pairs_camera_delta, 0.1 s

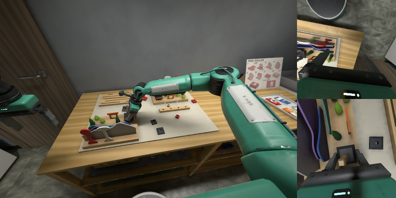R -130 105 650, -43 75 51, -17 -62 76, 59. L -419 97 373, 0 77 63, -99 10 -12, 110. Base. Head -9 39. Camera 567, 0 -77 -63

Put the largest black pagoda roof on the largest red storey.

R: position x=+1 y=+3 z=+2 rotation rx=+0.0 ry=+0.0 rz=-0.1 grip=-12 | L: position x=+0 y=+0 z=+0 rotation rx=+0.0 ry=+0.0 rz=+0.0 | base forward=+0 left=+0 turn_left=+0.0
